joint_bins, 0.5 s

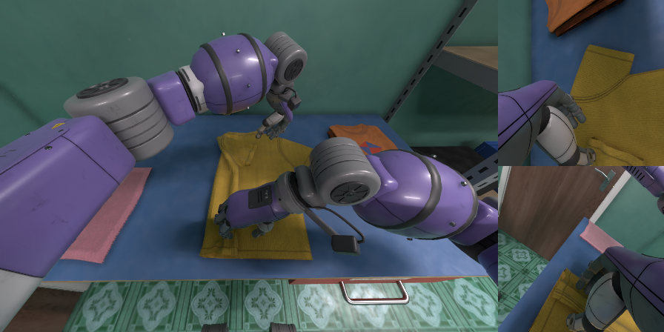R joints 84 43 -60 139 74 -66 -6, 320 12 835, 0 14 -99, 0 99 14, 38, tips 15 20 124, 21 73 125, 4 74 125, -13 74 122. L joints 120 1 -80 62 66 -85 -3, 608 -53 858, 0 50 -87, -53 73 42, 40, tips 15 -19 124, 21 -74 125, 4 -74 125, -13 -75 121. Torso joints 301. Base. Head 0 49. Camera 197 0 1180, 66 0 -75, 0 -100 0

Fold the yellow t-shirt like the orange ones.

129 141 135 131 138 127 127 101 128 128 128 128 129 128 128 128 128 128 129 128 125 147 135 156 132 127 134 107 128 128 128 128 128 128 128 128 128 128 128 128 128 128 128 128 128 128
